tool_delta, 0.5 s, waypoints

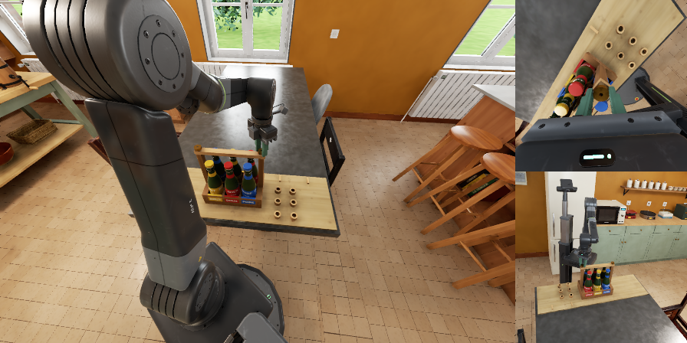R 15 438 502, 0 100 0, 60 0 -80, 28. Base. Head -49 48. Camera 745, 0 74 67, 100 0 0

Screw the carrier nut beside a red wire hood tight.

R501501500500500627488 B500500500 E501500
